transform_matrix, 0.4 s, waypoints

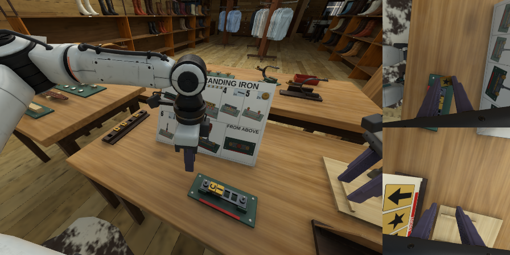R 450 -309 99, 0 0 -100, 100 -5 0, 45. L 395 109 99, 0 0 -100, 98 18 0, 26. Base. Head 18 39. Camera 152 27 443, 74 24 -63, 31 -95 0
right matrix: 0.047 0.999 -0.003 0.450 0.999 -0.047 -0.002 -0.309 -0.002 -0.003 -1.000 0.099; gripper: 0.045
left matrix: -0.184 0.983 0.003 0.395 0.983 0.184 0.001 0.109 0.001 0.003 -1.000 0.099; gripper: 0.026
base: 0.000 0.000 0.000
head: 0.314 0.680

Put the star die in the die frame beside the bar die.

right matrix: 0.047 0.999 -0.003 0.450 0.999 -0.047 0.000 -0.309 0.000 -0.003 -1.000 0.099
left matrix: 0.117 0.993 0.005 0.373 0.993 -0.117 -0.009 0.002 -0.009 0.006 -1.000 0.081; gripper: 0.018
